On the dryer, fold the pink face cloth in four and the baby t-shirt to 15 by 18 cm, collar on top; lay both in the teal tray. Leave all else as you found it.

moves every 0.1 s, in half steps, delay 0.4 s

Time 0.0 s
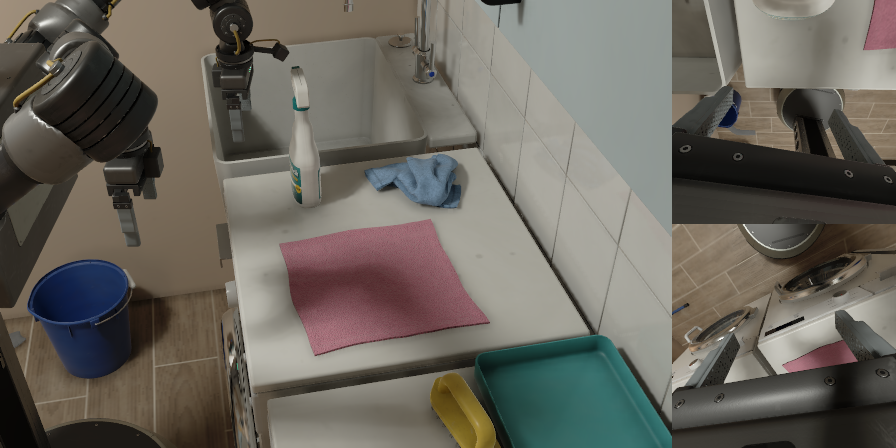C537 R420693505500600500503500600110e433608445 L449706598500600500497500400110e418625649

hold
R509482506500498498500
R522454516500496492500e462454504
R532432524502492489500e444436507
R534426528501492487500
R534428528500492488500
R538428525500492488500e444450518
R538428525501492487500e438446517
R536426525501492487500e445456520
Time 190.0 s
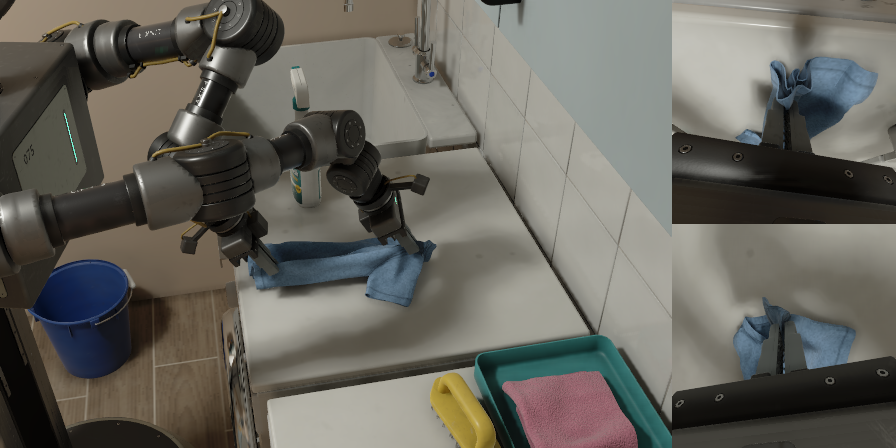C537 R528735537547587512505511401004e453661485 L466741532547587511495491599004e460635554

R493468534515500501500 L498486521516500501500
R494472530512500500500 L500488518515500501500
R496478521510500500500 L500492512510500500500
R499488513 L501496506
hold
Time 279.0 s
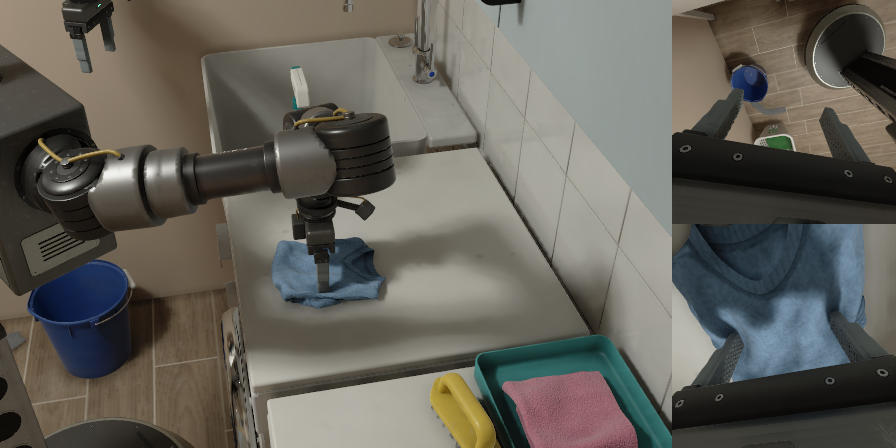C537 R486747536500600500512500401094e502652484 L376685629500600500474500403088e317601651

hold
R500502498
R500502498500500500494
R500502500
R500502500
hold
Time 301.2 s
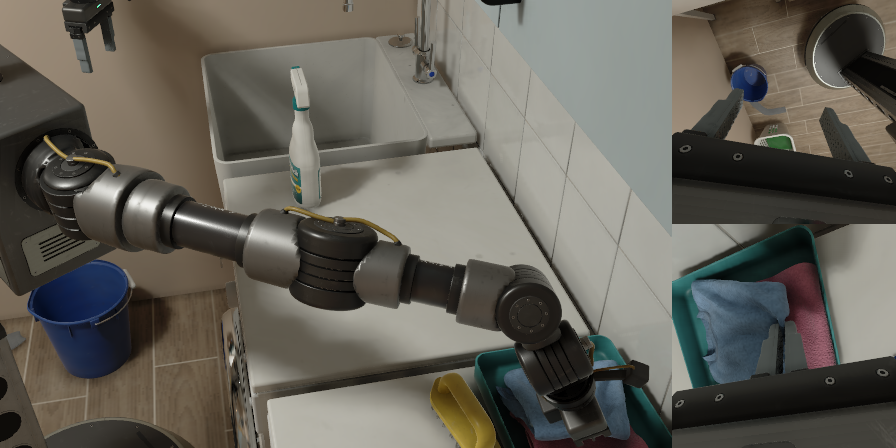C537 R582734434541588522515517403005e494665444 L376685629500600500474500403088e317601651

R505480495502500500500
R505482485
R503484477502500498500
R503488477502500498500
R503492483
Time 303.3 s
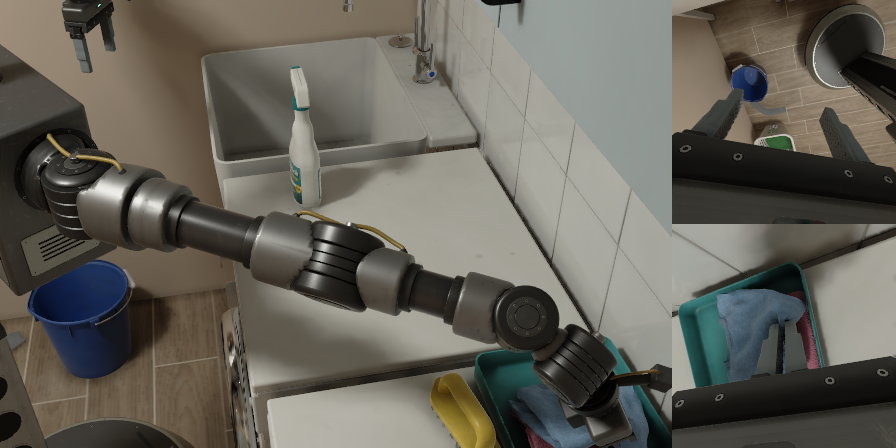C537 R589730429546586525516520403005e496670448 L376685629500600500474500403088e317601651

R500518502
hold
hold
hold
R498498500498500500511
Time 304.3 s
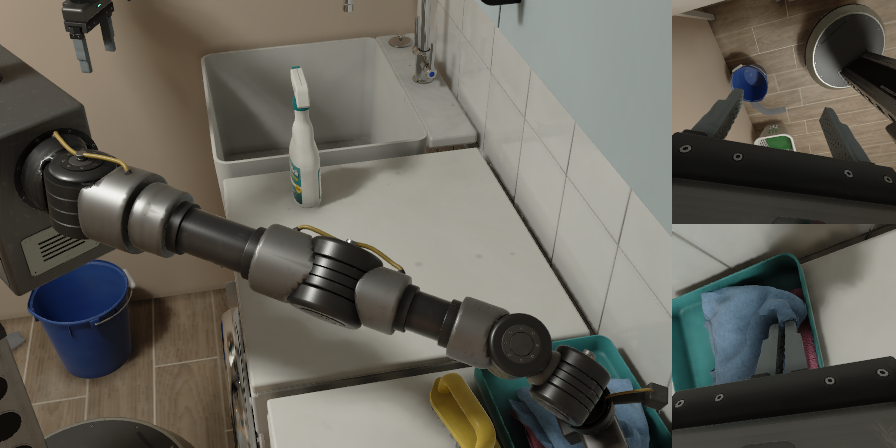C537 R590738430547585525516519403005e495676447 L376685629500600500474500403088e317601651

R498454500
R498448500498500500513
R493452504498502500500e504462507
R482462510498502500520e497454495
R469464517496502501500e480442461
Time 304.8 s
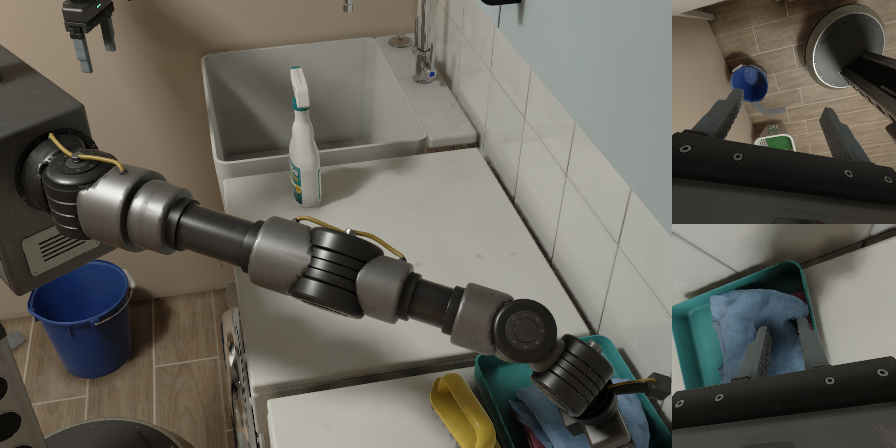C537 R590733430547585524516519403031e495672447 L376685629500600500474500403088e317601651

R458458523494500501523
R450456527492498500500
R450460527492498500514
R453466528491498498500
R454470534491500498512
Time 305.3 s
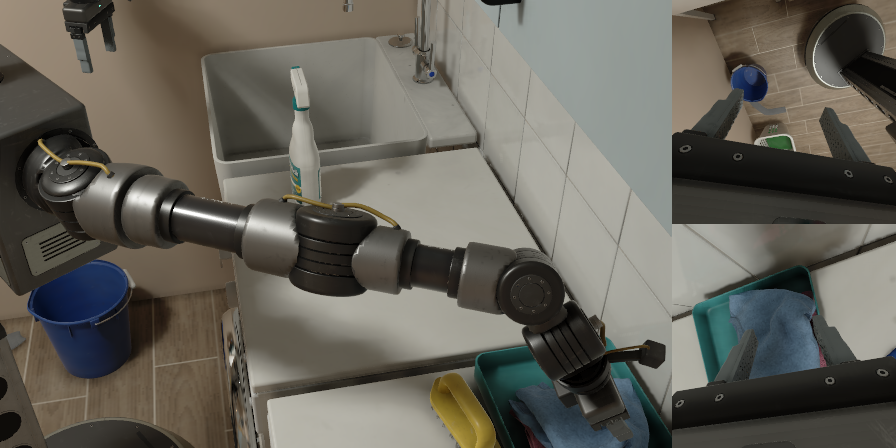C537 R586722433548585522515517402071e494660444 L376686629500600500474500403088e317601651

R452474536491500496500
R452474536493500495506
R459482529495500495500
R468488523495502497500
R482496514
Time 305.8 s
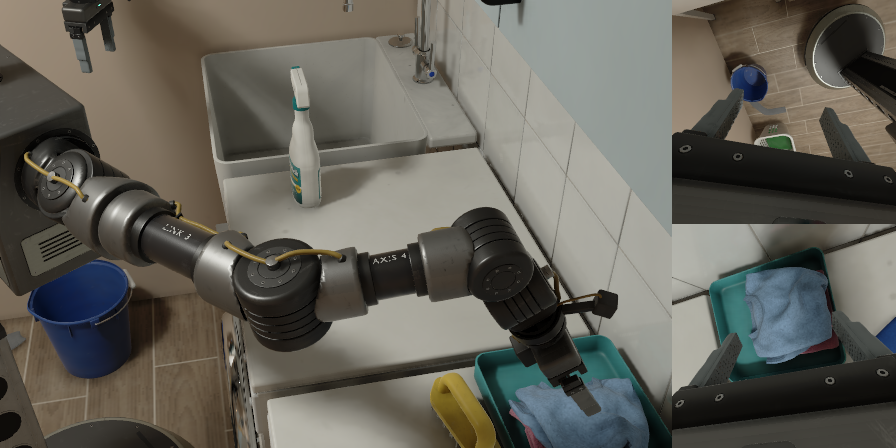C537 R574712440549586515516508402104e481659424 L376685629500600500474500403088e317601651

hold
hold
hold
R496508501499498506491
R492516502497498513477
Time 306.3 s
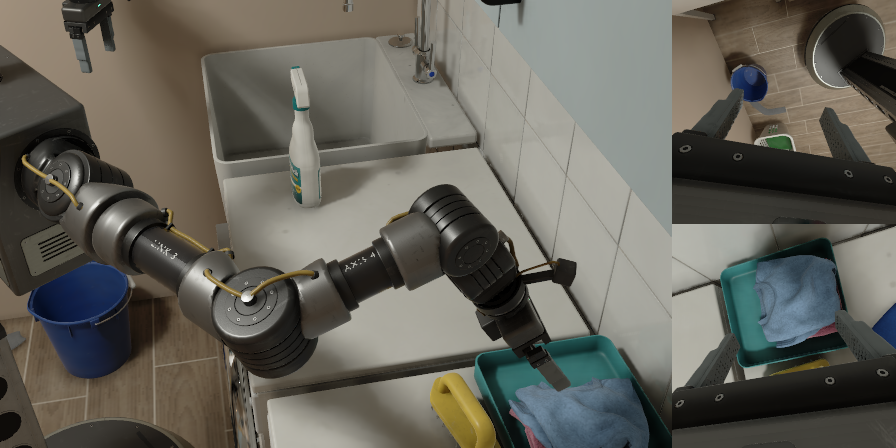C537 R566708446552585511516503401110e476665418 L376685629500600500474500403088e317601651

R490524502496500519500
R489528504495500524464
R486532503493500526500
R486530503493498524479
R486530501493498524500
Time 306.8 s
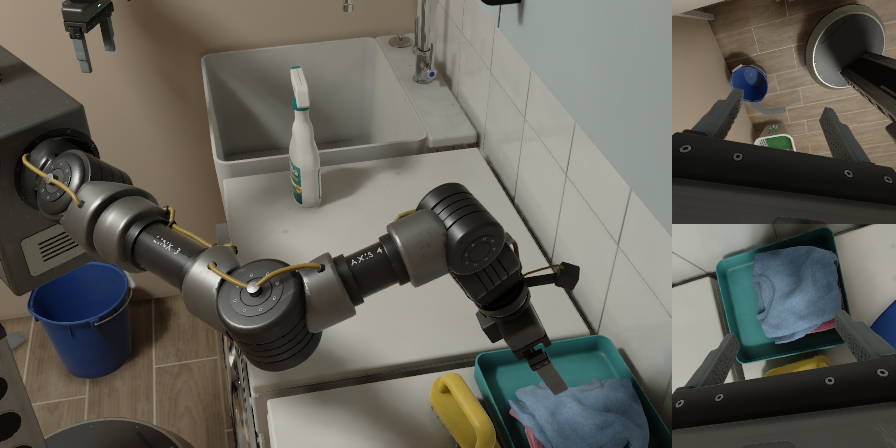C537 R565711446547588510516503401102e477663419 L376685629500600500474500403088e317601651

R486530501493500524492
R488524502494500522500
R490516502497500515500
R494508501
R498502498498500502500
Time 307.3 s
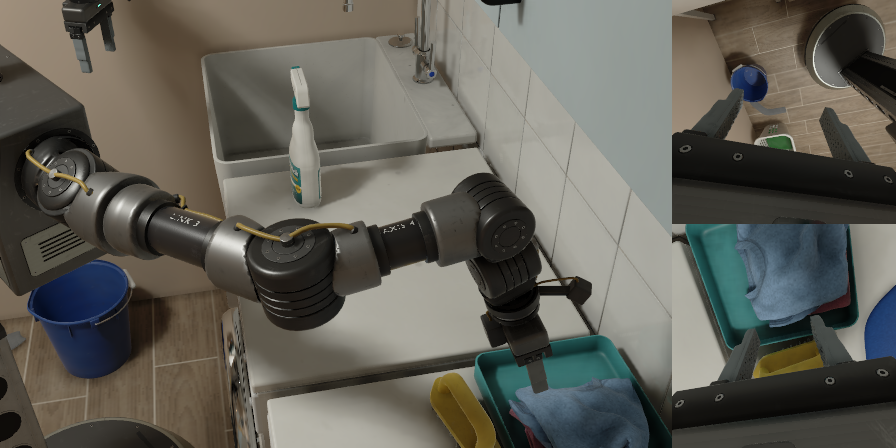C537 R561719447526596505517501401053e484656429 L376685629500600500474500403088e317601651

hold
hold
hold
R498504502
R496510501
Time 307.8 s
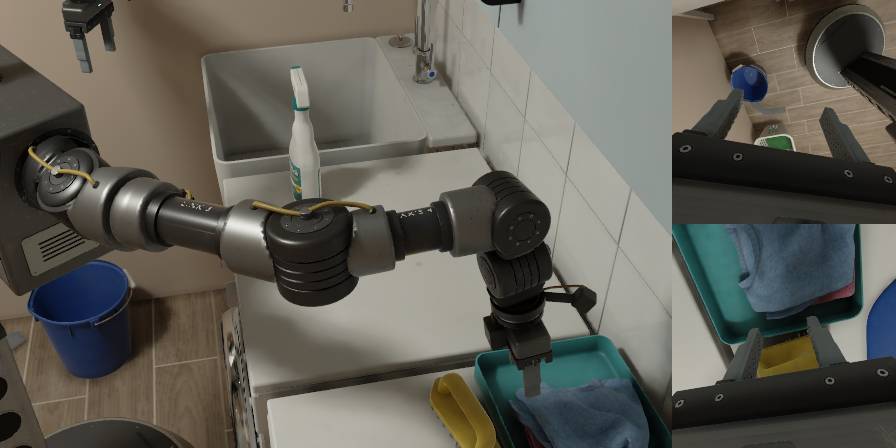C537 R560722447517598503517500401052e489654436 L376685629500600500474500403088e317601651

R494512501498500500500
R494510501
R496510503498500502500
R496512501
R496512501498500500500
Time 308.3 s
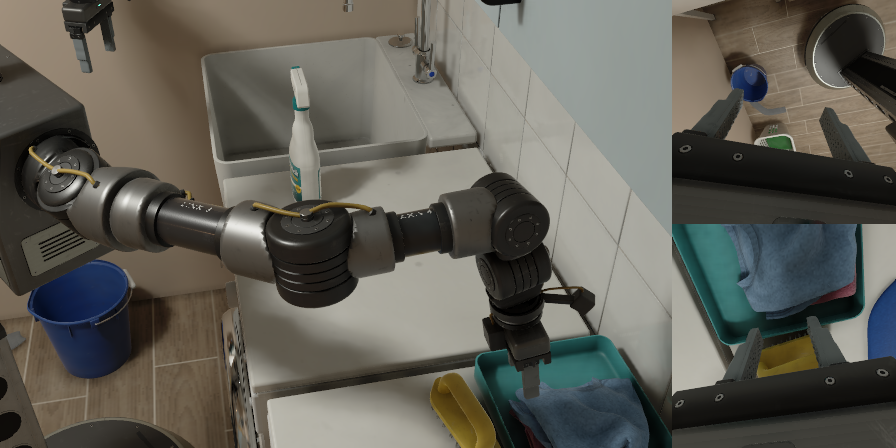C537 R559723447517598503516500401052e489654436 L376685629500600500474500403088e317601651

R496510501
R496510503498500500500
R496510501
R496512503
R496512501498500500500
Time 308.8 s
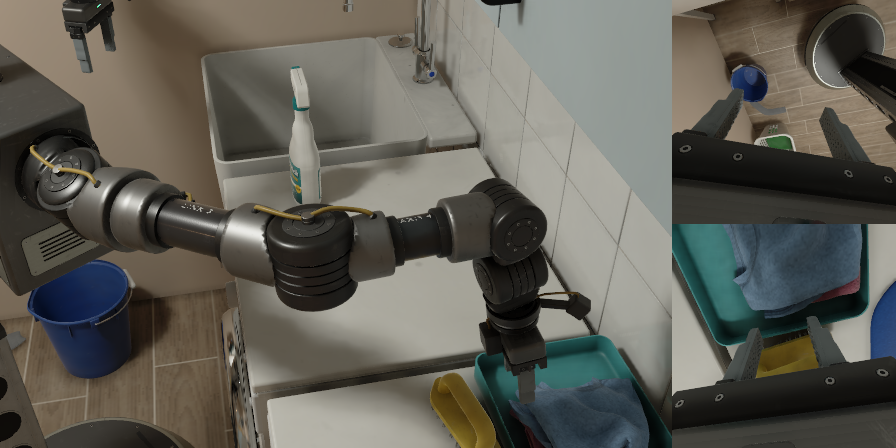C537 R558726448516599501516498401052e489656435 L376685629500600500474500403088e317601651

R496512501
R496510501498500500500
R498510500
R498510500498500500500
R498512500
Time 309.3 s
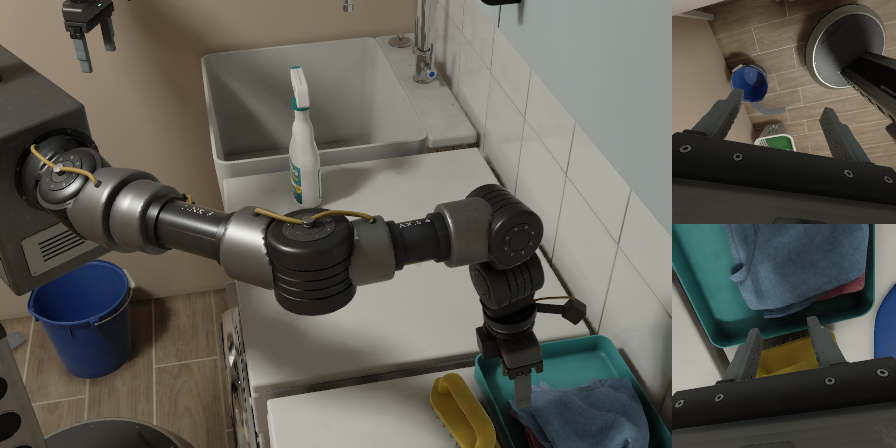C537 R557729448516599499516497401052e489657435 L376685629500600500474500403088e317601651

R498512502498500502500
R496512501
R496510501498500500500
R498510498
R500510500
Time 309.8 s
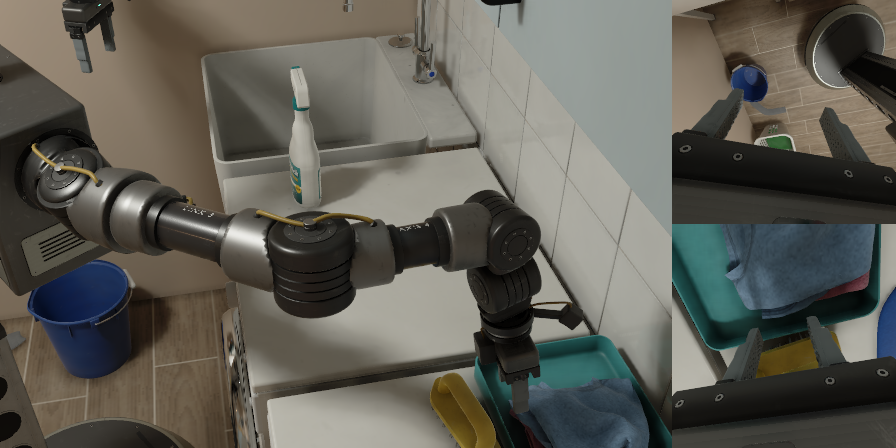C537 R557732448515599498516496401052e489658435 L376685629500600500474500403088e317601651

R500512500
R498512500
R498512500
R498510500
R498510500
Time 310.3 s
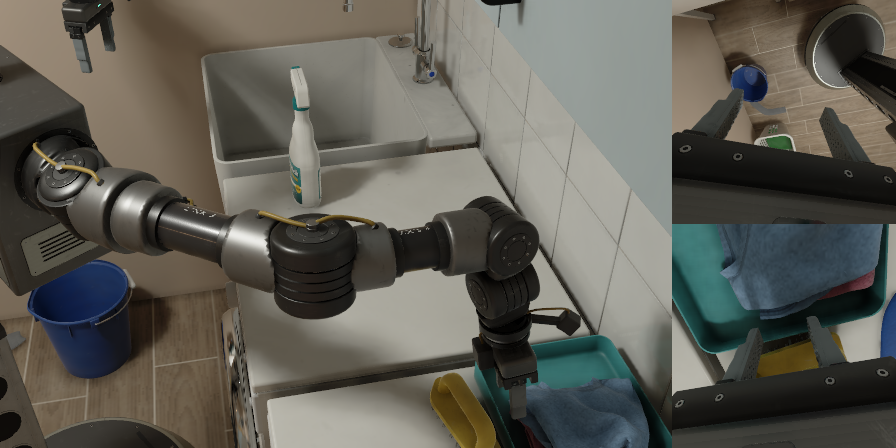C537 R556735448515599497516495401052e489659435 L376685629500600500474500403088e317601651

R498512500
R500512500
R500512500498500500500
R498510500
R498510500500500500500
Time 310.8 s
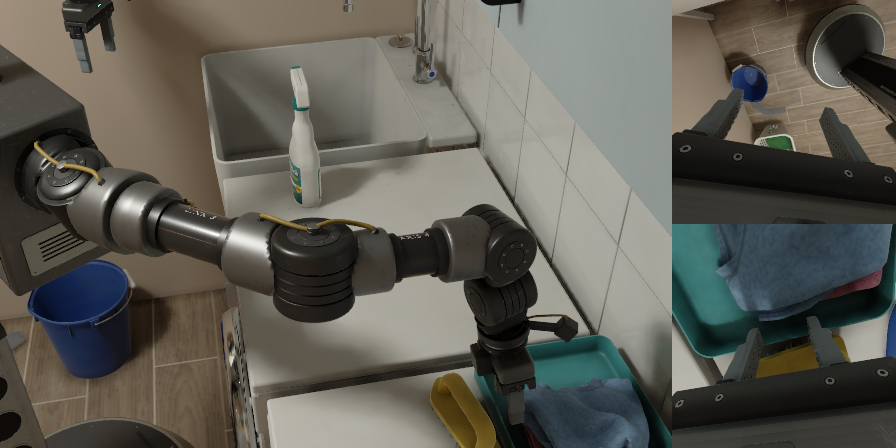C537 R556738448515599497516495401052e489660435 L376685629500600500474500403088e317601651

R500510500
R500512500
R500512500
R498512500
R500510500e501496504
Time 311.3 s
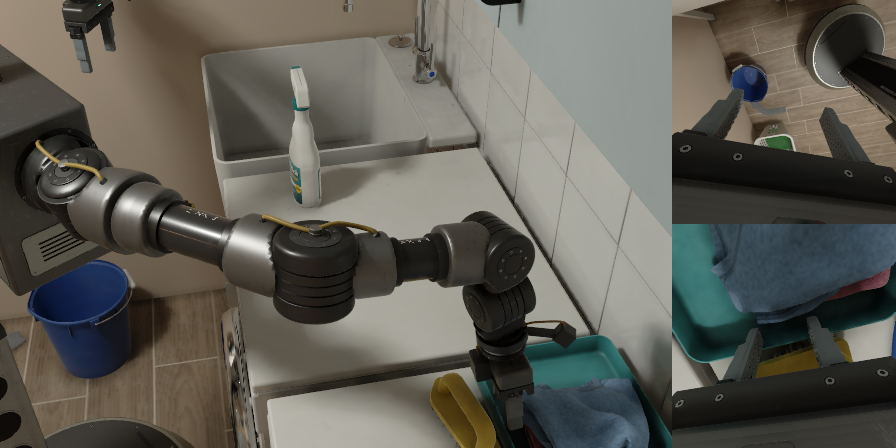C537 R556741448515599496516494402052e489661435 L376685629500600500474500403088e317601651

R500508500
hold
hold
hold
hold
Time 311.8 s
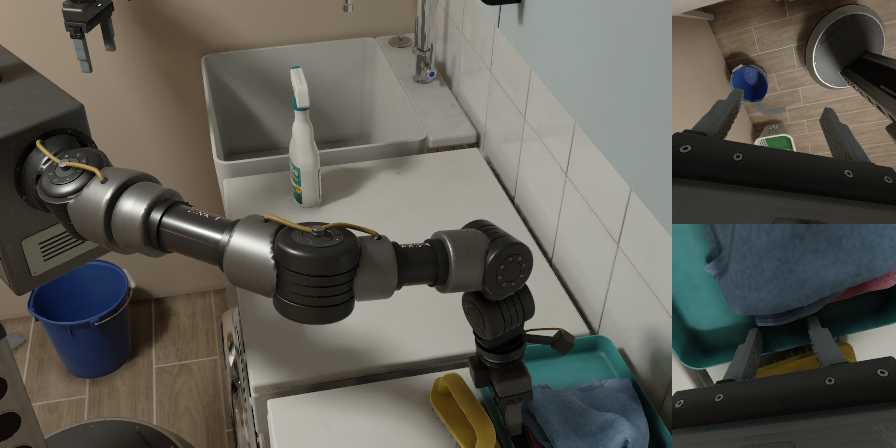C537 R556745448514599496516494401052e489661435 L376685629500600500474500403088e317601651

R504498499
R508498500500500498500
R513500501
R513500501499500496500
R513500501
R513500501502500498500
R513498501502500498500
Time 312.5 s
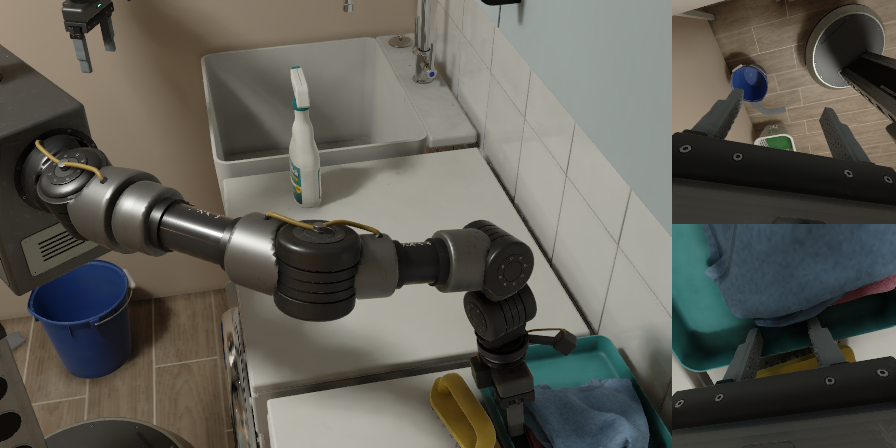C537 R557745448515599496516494401052e490661436 L376685629500600500474500403088e317601651

R513498503
R513500503499500496500
R511500502
R511500502502500498500
R513500501502500498500
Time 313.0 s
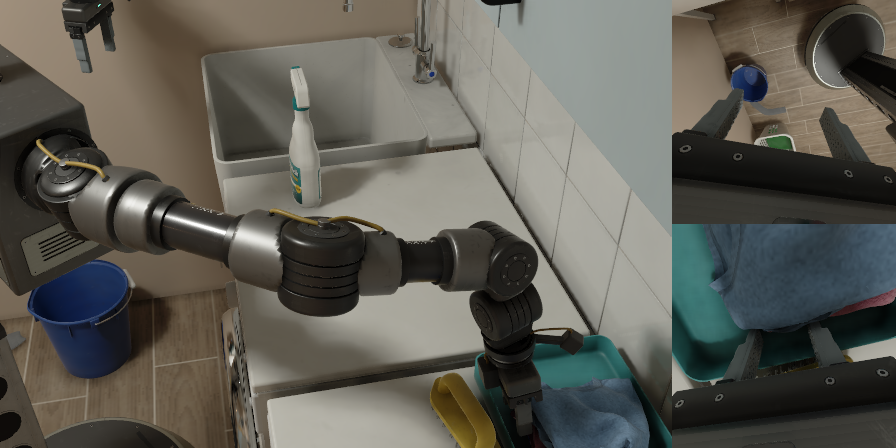C537 R560745448517598497516494401052e491661438 L376685629500600500474500403088e317601651

R513500501
R513498503499498496500
R513498503
R513500501501500496500
R513500501
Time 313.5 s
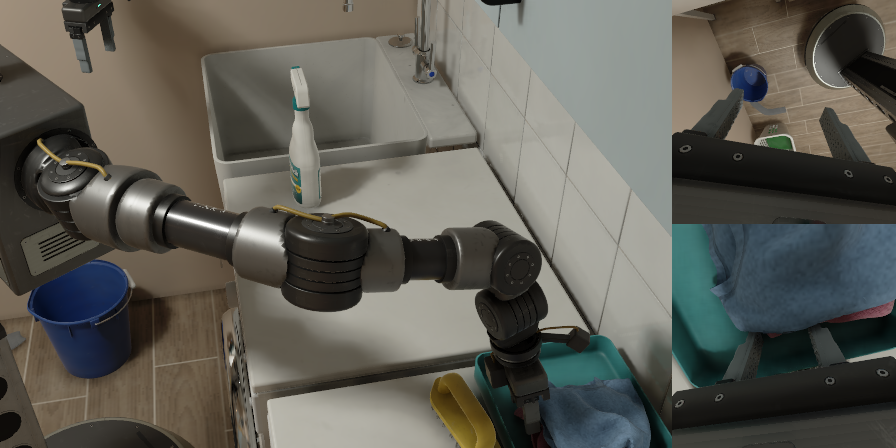C537 R563745449519598497516494401052e492661440 L376685629500600500474500403088e317601651

R513500501502500498500
R513500503
R513500503500500498500
R513500501499500496500
R511500502
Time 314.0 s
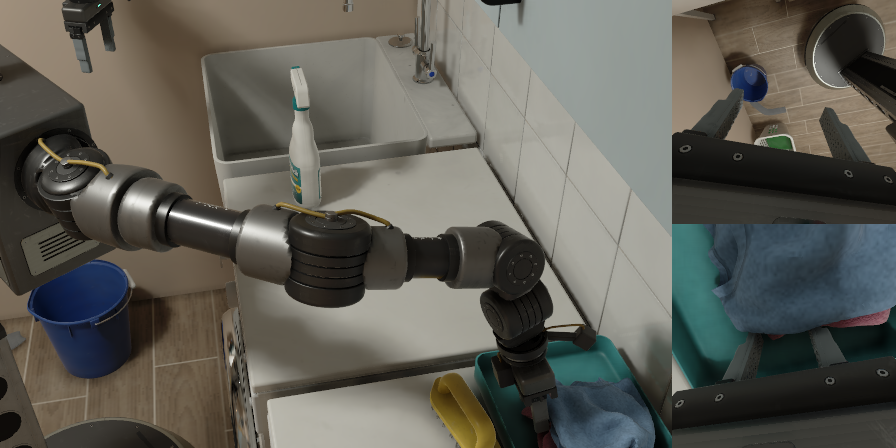C537 R566745450522598497516494401052e493661442 L376685629500600500474500403088e317601651

R510500500502500498500
hold
hold
R500500502
hold
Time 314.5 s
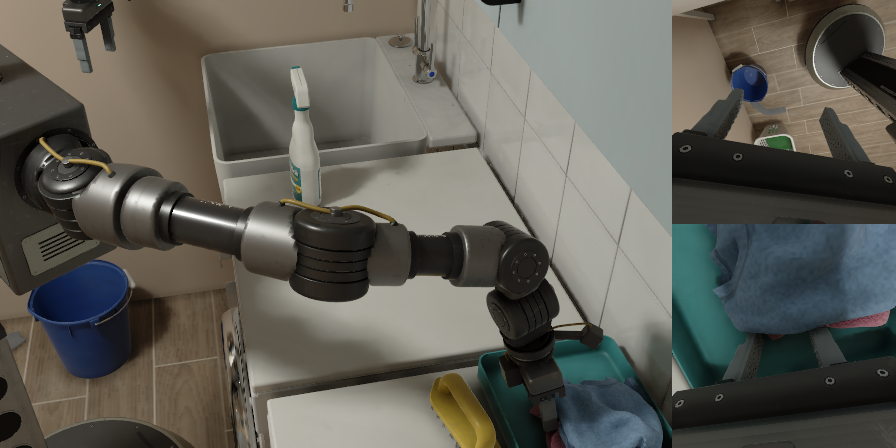C537 R570745450524597498516494402052e494662444 L376685629500600500474500403088e317601651

R500498500500500500503
R492498500
R481496498498500502506
R469490496
R462482494500500500507
R468474494502500498500
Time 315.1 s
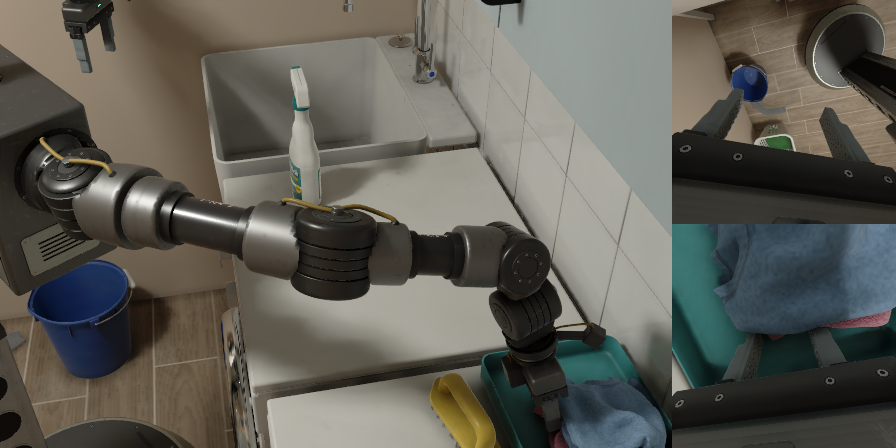C537 R571745450524597498516494401055e494662445 L376685629500600500474500403088e317601651

R483468495505500495512
R494458499507500493500
R498450500509500492510
R500446502508500490500
R500448500508500488505
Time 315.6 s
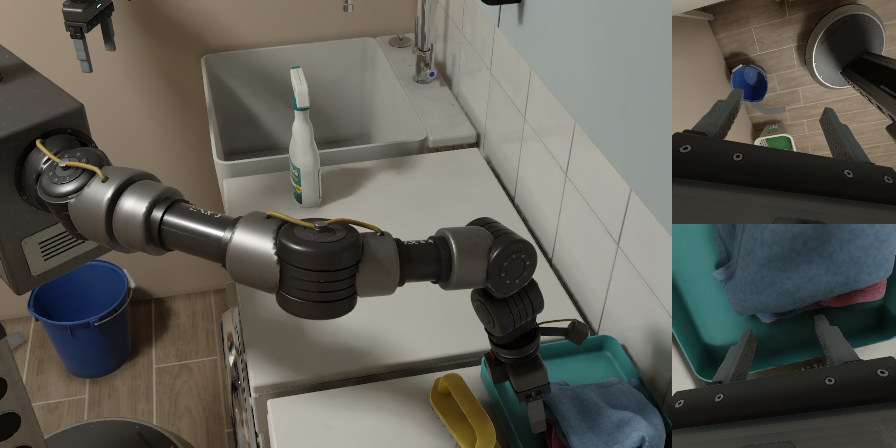C537 R564741449524597498516494402067e489661435 L376685629500600500474500403088e317601651

R506450501507498484500
R511450502505498483504
R515452503502500481500
R519452504502502481505
R526454505504500481500
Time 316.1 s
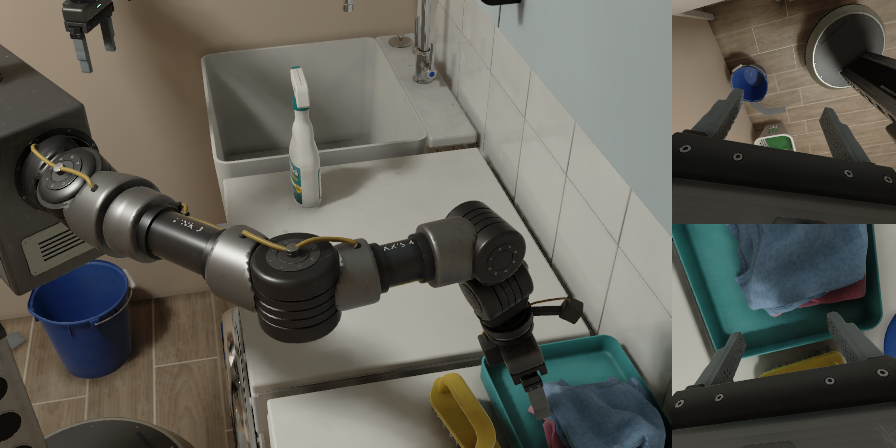C537 R563729449533594504516499401095e483661427 L376685629500600500474500403088e317601651

R529456504504500481504
R534456505504500481500
R534458507503500483500
R532464508503500485500
R526474507501500487500
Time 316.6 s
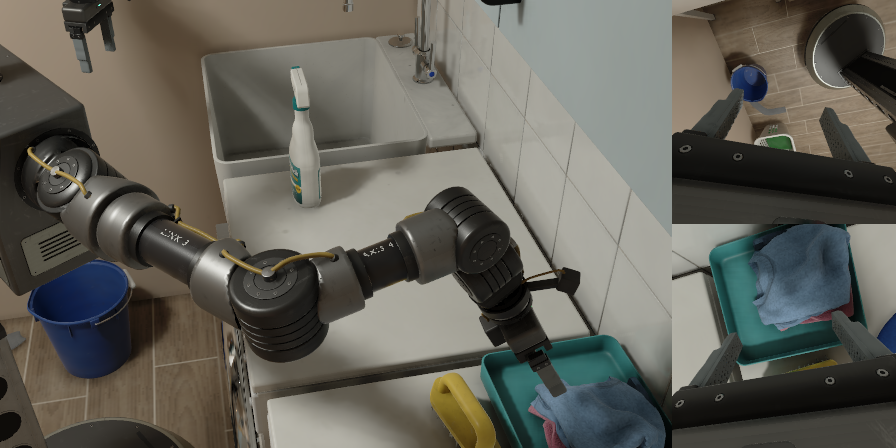C537 R567716450548587508516500401104e479662421 L376685629500600500474500403088e317601651

R515486503500500492500
hold
hold
hold
R492504502501502494500
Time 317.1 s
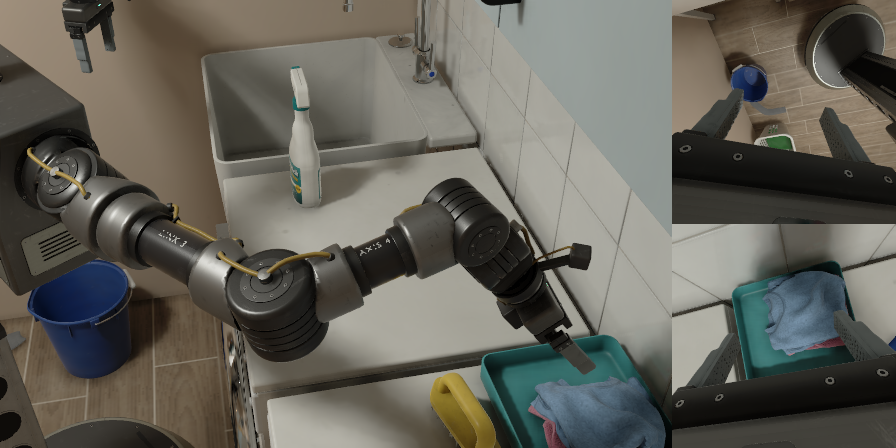C537 R575707451560580510516500401108e479662421 L376685629500600500474500403088e317601651

R482508504501506487500
R472510504500508482500
R466510503501508477500e455548458
R464512505501510475500e453554459
R462514506503510475500
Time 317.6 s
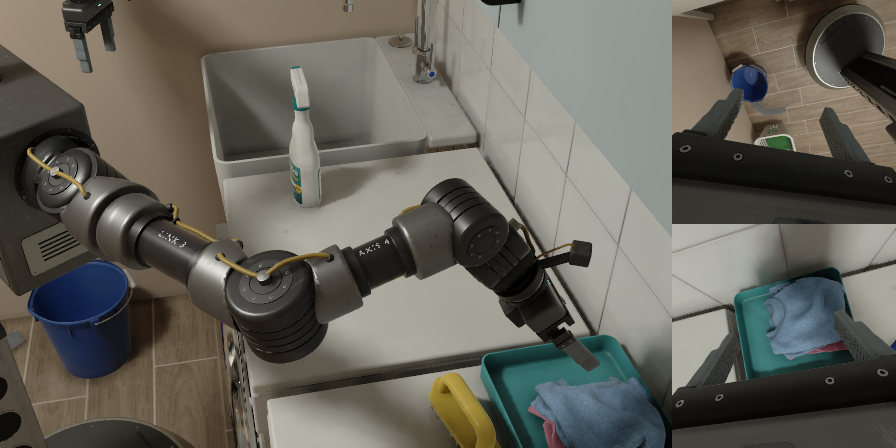C537 R576706452562578509516499401108e478662420 L376685629500600500474500403088e317601651

R465512509503508475500
R462516506501510475500
R464512505501510475500
R462512504501510475500
R462512504501508475500
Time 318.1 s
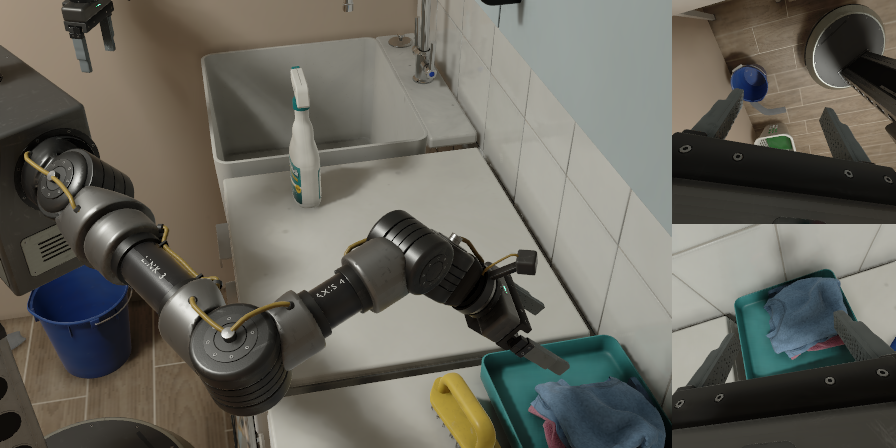C537 R567709453577564504507498400108e467674411 L376685629500600500474500403088e317601651

R462512506501508475500
R464510505501510475500e454544485
R464510505501510475500e455554491
R468508505502508479500e467550499
R476506501501506484500
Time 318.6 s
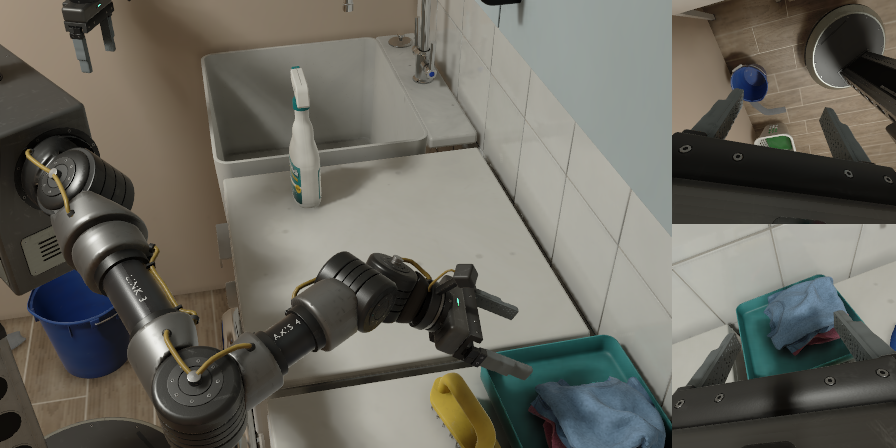C537 R558713454589545497498498400108e455684404 L376685629500600500474500403088e317601651

R487502499
hold
hold
hold
R507496496501496504496
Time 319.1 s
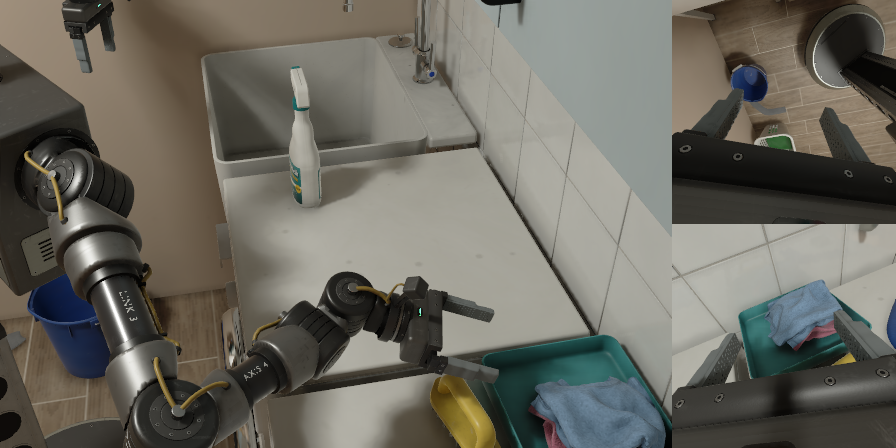C537 R549715456595528490490500401108e446694402 L376685629500600500474500403088e317601651

R514496489500494510489
R521498481499492516500
R526500476498490521489
R529500474499488523500
R531502473499488523493
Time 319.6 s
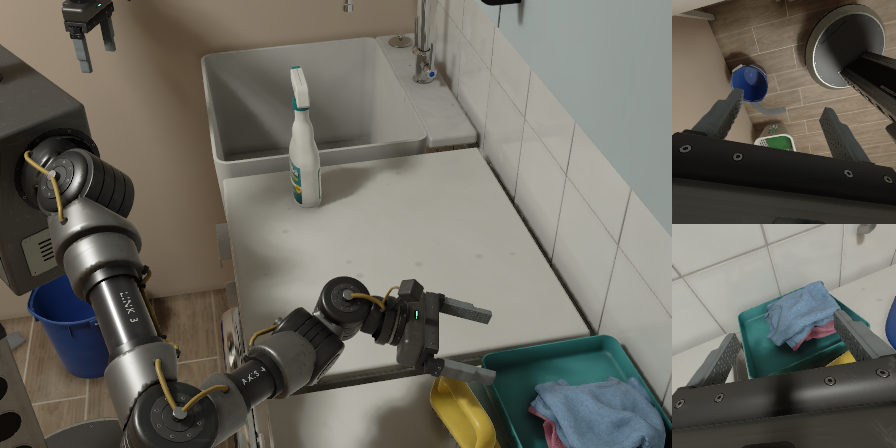C537 R549715455596528491491500400108e446694402 L376685629500600500474500403088e317601651

R533502473499488523500
R535502472499488523493
R537502474501488522500e533478514
R539504473499488523493e538476517
R541504473498488521500e541476520
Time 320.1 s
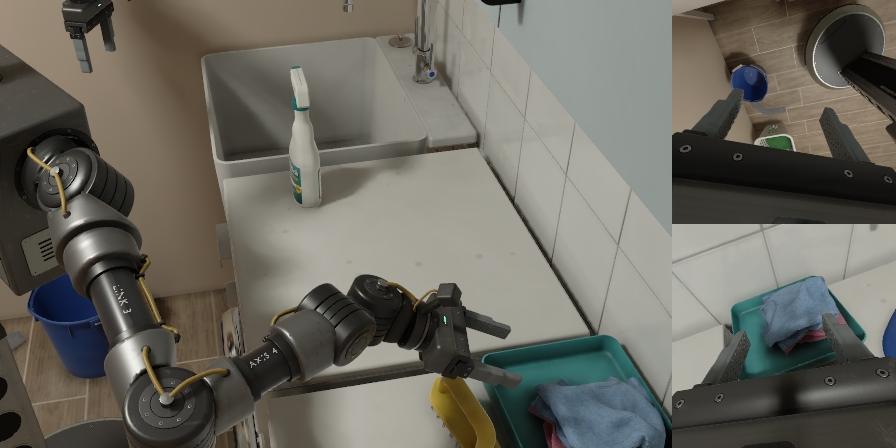C537 R556715449590543499500498400083e449686401 L376685629500600500474500403088e317601651

R543502473498488521493
R543504471498492521500
R546506468498494521494
R554512464498498519500
R559518461498500519493
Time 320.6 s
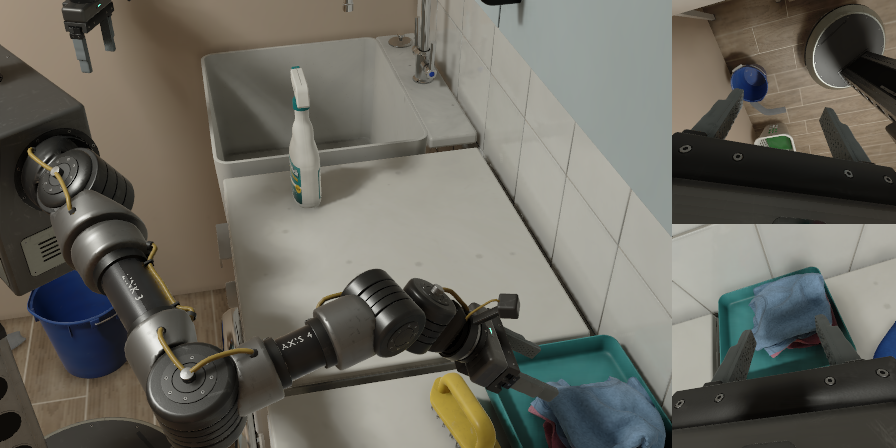C537 R566716442580560509511499401069e457680404 L376685629500600500474500403088e317601651

R562524463495502517500
R560528465495500517495
R558532474495500515500
R550532484495502513500
R529522494
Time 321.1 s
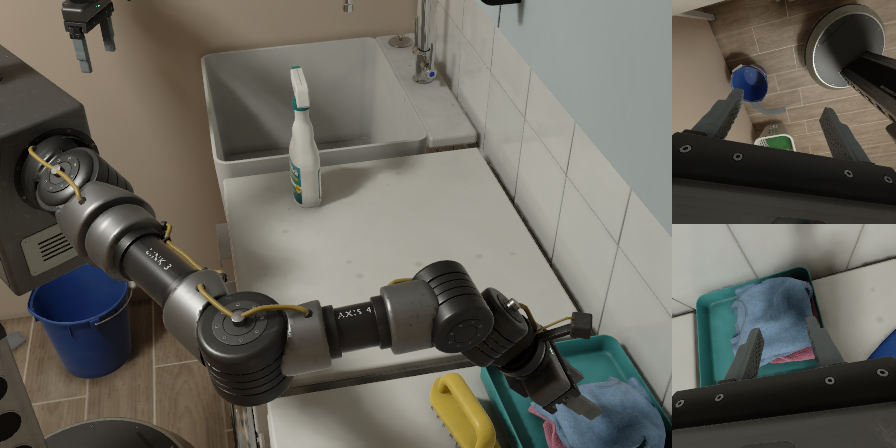C537 R579718433567574512516501401049e472668414 L376685629500600500474500403088e317601651

hold
hold
R499498496500500500500
hold
hold
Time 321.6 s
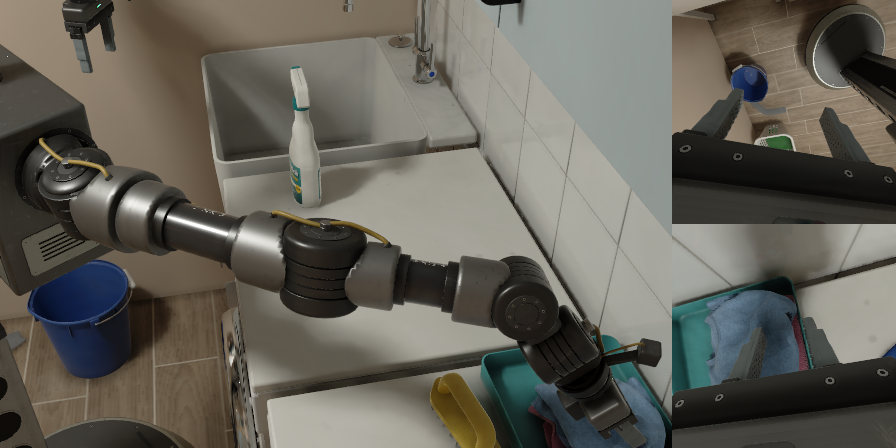C537 R592726428557582510516501401044e492662439 L376686630500600500474500403088e317601651

R505508503
R505516503500500500497
R507526505498498500497
R507532505
R505534505
